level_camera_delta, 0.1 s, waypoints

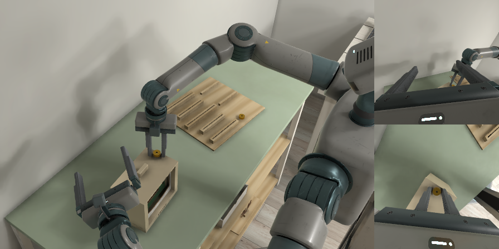R -66 1039 931, 0 100 0, 100 0 -7, 36. L -192 815 681, -29 11 95, 86 -41 32, 128. Base. Camera 1223, 3 70 72, 100 -4 0

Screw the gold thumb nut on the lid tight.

R500501500501409500500 L499500500 B500500500
